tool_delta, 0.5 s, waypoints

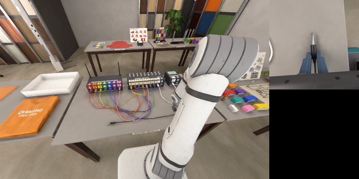R 349 617 390, 34 94 4, 14 -1 -99, 12. Base. Camera 1491, 0 68 73, 100 0 0

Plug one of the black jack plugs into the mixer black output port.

R631467355509525483488 B500500500
